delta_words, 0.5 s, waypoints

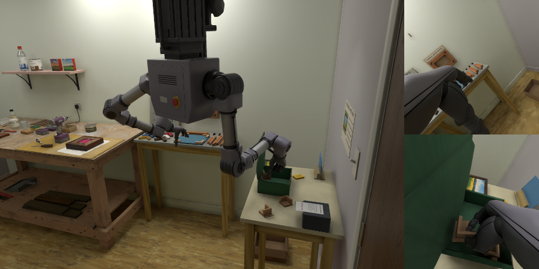R 339 712 1379, -40 91 -7, 48 27 84, 0, tips 15 35 124, 21 56 125, 5 44 63, -12 42 56, -28 40 51. L -163 638 1774, 15 97 21, -56 26 -79, 96, tips 15 12 123, 26 -105 124, 5 -106 125, -16 -106 122, -40 -102 103. Base. Camera 811, -1 32 95, 100 4 0

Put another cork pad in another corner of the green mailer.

R left 1 down 56 away 2 cw 3 open 1t504510497i499490496m500501499r500501499l500500500 L right 0i500500500m500500500 B500500500
